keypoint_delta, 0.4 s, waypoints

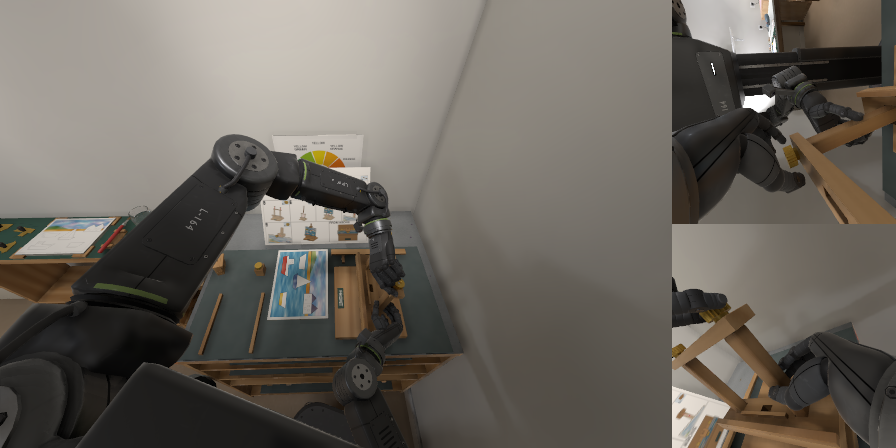R 123 568 251, -5 24 97, 98 20 0, 15, tips 12 24 104, 18 51 106, 3 52 105, -10 52 103, -23 48 92. L 140 462 257, 65 64 -41, 47 10 88, 29, tips 13 -11 105, 12 -68 106, 5 -37 62, -8 -34 55, -18 -32 50. Base. Head 17 46. Camera 722, 0 72 69, 100 0 0

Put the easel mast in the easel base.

R500500500514503500485497500t503521492i499486494m500495498r500498499l500500500 L485462511507501537522504530t500500500i500500500m500500500r500500500l500500499
